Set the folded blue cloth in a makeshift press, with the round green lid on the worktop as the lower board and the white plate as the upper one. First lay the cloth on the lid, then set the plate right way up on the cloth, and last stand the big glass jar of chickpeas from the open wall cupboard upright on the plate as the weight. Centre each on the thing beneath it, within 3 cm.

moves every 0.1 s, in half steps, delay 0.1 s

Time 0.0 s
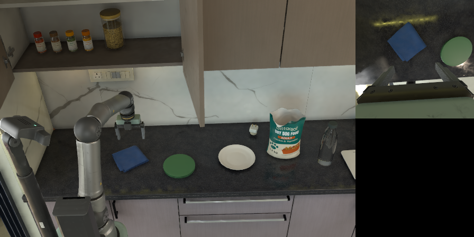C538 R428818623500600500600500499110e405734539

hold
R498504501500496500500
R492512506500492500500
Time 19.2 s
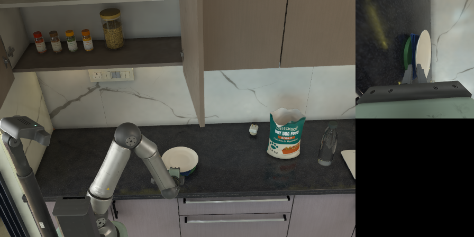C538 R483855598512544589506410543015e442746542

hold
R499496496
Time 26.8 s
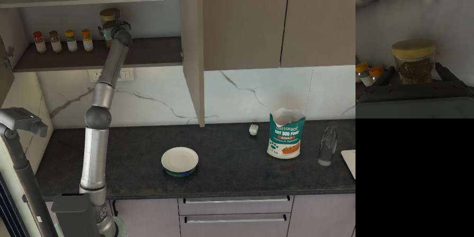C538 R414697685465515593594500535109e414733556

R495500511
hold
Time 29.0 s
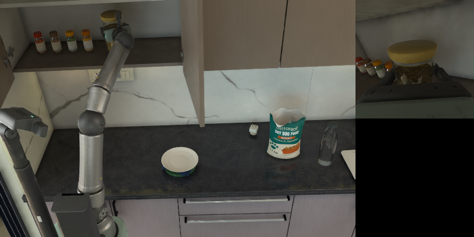C538 R420690661464515592593500536092e408724531

R527496393
R528500396
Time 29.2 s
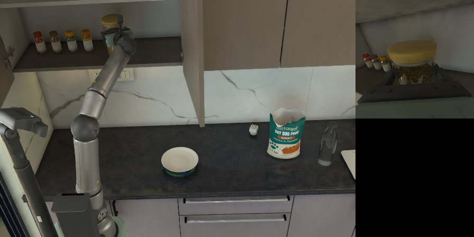C538 R423690649464515592593500537092e404722522

R532506397502498501500
R537518402502496501500
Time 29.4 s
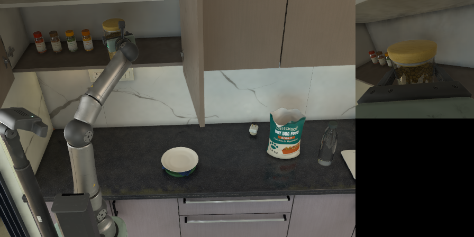C538 R426691637463515592593500537092e400722515

R544530408
R549544420500498500500
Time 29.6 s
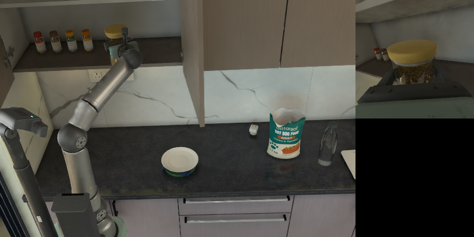C538 R430694627462515591592500538092e397722510

R554558432
R559572452
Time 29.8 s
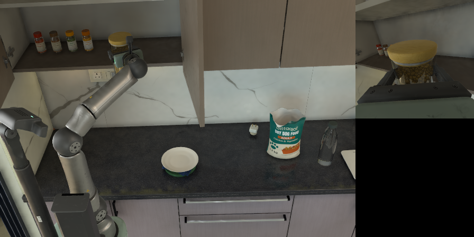C538 R434698620462515591592500539092e396722508

R559580464
R560586479500502500500
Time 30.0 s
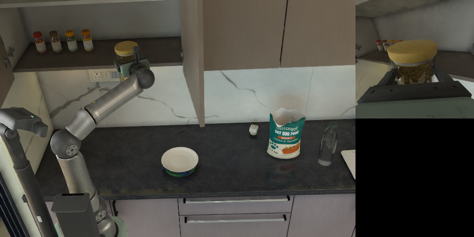C538 R440706614462515591592500539092e395722507

R557588489500504500500
R555592496500506500500
